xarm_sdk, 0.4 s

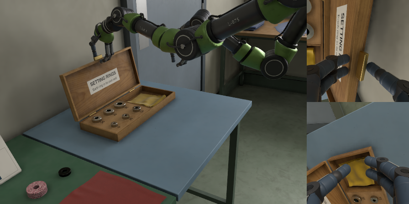R 635 -134 183, 27 0 -96, -93 25 -26, 23, tips 0 -21 145, 12 19 146, -12 20 146. L 888 106 242, 39 0 -92, 92 6 39, 28, tips 0 23 146, 12 -21 146, -12 -22 146. Base. Camera -41 1047 625, 52 -74 -43, -83 -55 -6
right.set_servo_cartesian([634.6, -133.7, 183.1, -164.6, 3.9, -104.1])
right.set_gripper_position(155)
right.move_thumb(0.0, -20.6, 145.2)
right.move_index(11.5, 19.3, 146.4)
right.move_middle(-11.5, 19.9, 146.2)
left.set_servo_cartesian([887.8, 105.5, 241.8, 157.1, 1.1, 93.0])
left.set_gripper_position(186)
left.move_thumb(0.0, 22.8, 145.6)
left.move_index(11.5, -21.5, 146.2)
left.move_middle(-11.5, -22.4, 146.3)
base.move(0.0, 0.0, 0.0)

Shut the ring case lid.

right.set_servo_cartesian([635.9, -133.7, 182.4, -164.7, 3.9, -104.1])
right.set_gripper_position(159)
right.move_thumb(0.0, -20.5, 145.2)
right.move_index(11.5, 19.6, 146.5)
right.move_middle(-11.5, 20.0, 146.2)
left.set_servo_cartesian([852.6, 104.8, 244.9, 158.4, 0.8, 93.0])
left.set_gripper_position(184)
left.move_thumb(0.0, 22.7, 145.6)
left.move_index(11.5, -21.5, 147.2)
left.move_middle(-11.5, -21.4, 147.3)
base.move(0.1, -0.2, 0.0)
